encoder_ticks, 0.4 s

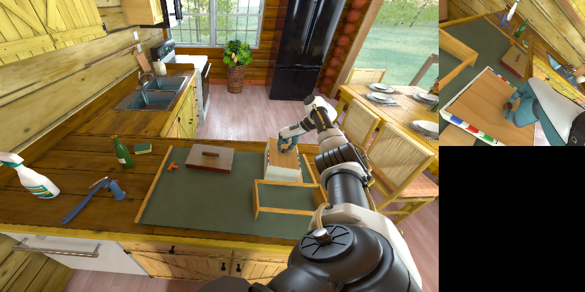R joints 36 64 43 85 -92 -82, 370 -660 980, 1 0 -100, 73 68 1, 7, tips 16 31 124, 15 62 125, 7 45 62, -10 43 56, -22 41 51. Torso joints 406. Base. Head -36 40. Camera 63 -57 1518, 61 -45 -65, -59 -81 0
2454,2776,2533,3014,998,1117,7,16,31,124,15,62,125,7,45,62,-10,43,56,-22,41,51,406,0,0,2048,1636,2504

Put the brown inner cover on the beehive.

2452,2776,2533,3016,999,1118,17,16,23,124,15,70,125,7,45,64,-10,41,58,-22,40,53,406,0,0,2048,1638,2504
